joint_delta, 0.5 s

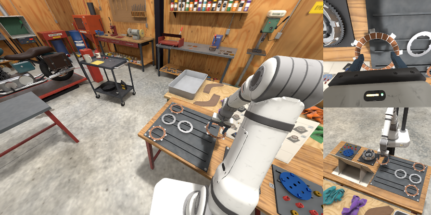R joints 16 23 117 0 39 3, 499 -127 982, 0 0 -100, 33 94 0, 80. Torso joints 546. Base. Camera 6 164 1584, 73 12 -68, 17 -99 0

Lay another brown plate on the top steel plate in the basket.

R645447584491471403503 B500500500
